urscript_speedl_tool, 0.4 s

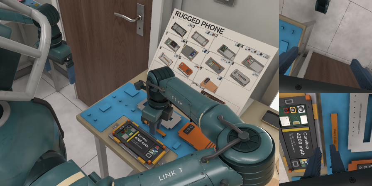R 70 605 486, 0 100 1, 56 0 83, 19. L -263 513 644, -1 100 1, -84 -1 54, 110. Base. Camera 1495, 2 68 73, 100 -3 0

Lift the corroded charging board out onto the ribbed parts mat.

speedl(in_tool([-0.069, -0.114, -0.002, 0.01, -0.01, -0.59]), a=5) # right
rq_move(223) # right
speedl(in_tool([0.000, 0.000, 0.000, 0.00, 0.00, 0.00]), a=5) # left
rq_move(0) # left
set_base([0.000, 0.000, 0.000])
